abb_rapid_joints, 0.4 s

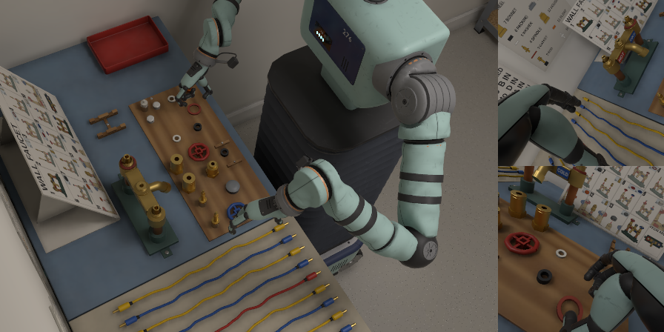R joints -7 55 -33 129 30 -55 77, 307 -211 37, 0 34 -94, 100 0 0, 31, tips 12 10 91, 13 69 91, 5 37 62. L joints 22 49 -5 130 89 -114 60, 410 253 245, 0 0 -100, -94 34 0, 81, tips 13 10 103, 18 -89 104, 3 -90 105. Torso joints 343. Base. Camera 813 695 1458, -32 -40 -86, -86 50 9
T_ROB_R: MoveAbsJ [-7.4,55.0,-33.0,128.5,30.3,-54.6,77.4], vmax, fine, tool0;
T_ROB_R: g_MoveTo 30.6;
T_ROB_R: Set_thumb [12.5,9.6,90.7];
T_ROB_R: Set_index [12.8,68.9,91.5];
T_ROB_R: Set_middle [5.1,36.8,61.9];
T_ROB_L: MoveAbsJ [21.8,48.6,-4.6,130.2,88.9,-113.7,59.8], vmax, fine, tool0;
T_ROB_L: g_MoveTo 80.6;
T_ROB_L: Set_thumb [12.7,10.3,103.3];
T_ROB_L: Set_index [17.8,-89.0,104.3];
T_ROB_L: Set_middle [3.4,-89.5,105.3];
Set_torso [343.1];
Set_base [0.0,0.0,0.0];

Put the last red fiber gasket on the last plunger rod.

T_ROB_R: MoveAbsJ [-7.1,54.9,-33.6,126.8,30.0,-52.6,76.1], vmax, fine, tool0;
T_ROB_R: g_MoveTo 30.8;
T_ROB_R: Set_thumb [12.5,9.5,90.6];
T_ROB_R: Set_index [12.7,69.1,91.5];
T_ROB_R: Set_middle [5.1,36.8,61.8];
Set_base [-0.1,0.0,0.0];
